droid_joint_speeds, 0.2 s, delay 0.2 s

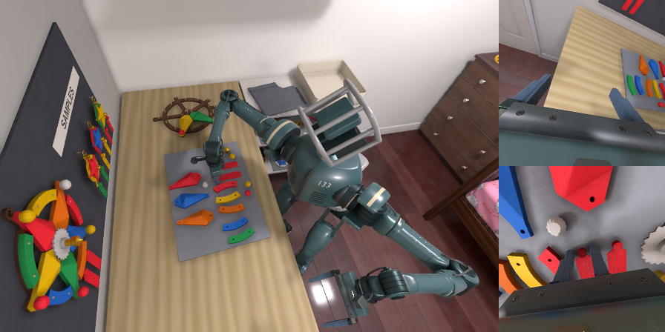R joints 77 93 -77 133 -89 89 67, 297 -359 23, -1 1 -100, -45 -89 -1, 31. L joints 110 94 -84 128 -76 61 -169, 413 294 213, 63 -45 -64, -49 -86 13, 110. Torso joints 257. Base. Camera 699 227 1077, -43 -41 -81, -73 68 5

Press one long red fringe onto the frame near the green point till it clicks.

[0.00, 0.00, 0.00, 0.00, 0.00, 0.00, 0.00, 1.00, 0.00, 0.00, 0.00, 0.00, 0.00, 0.00, 0.00, 0.00, 0.000, 0.000, 0.000, 0.00]
